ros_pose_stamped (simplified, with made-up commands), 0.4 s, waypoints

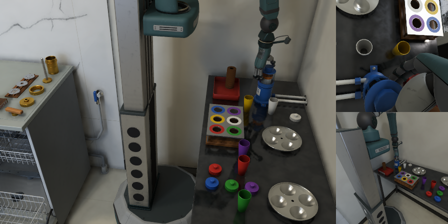R 486 139 1023, 42 43 -80, -56 -57 -60, 68, tips 17 6 125, 21 88 125, 4 89 125. Camera 242 -1271 1766, -13 80 -58, 99 16 0
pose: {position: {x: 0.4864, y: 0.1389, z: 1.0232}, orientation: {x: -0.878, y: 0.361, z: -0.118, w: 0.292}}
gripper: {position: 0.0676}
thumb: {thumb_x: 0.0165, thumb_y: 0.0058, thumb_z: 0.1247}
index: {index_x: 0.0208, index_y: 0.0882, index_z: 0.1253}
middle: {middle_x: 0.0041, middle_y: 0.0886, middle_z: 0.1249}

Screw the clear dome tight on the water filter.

pose: {position: {x: 0.4852, y: 0.1402, z: 1.0231}, orientation: {x: -0.838, y: 0.444, z: -0.149, w: 0.280}}
gripper: {position: 0.0827}
thumb: {thumb_x: 0.0164, thumb_y: -0.0045, thumb_z: 0.1246}
index: {index_x: 0.0210, index_y: 0.0979, index_z: 0.1252}
middle: {middle_x: 0.0040, middle_y: 0.0989, middle_z: 0.1248}
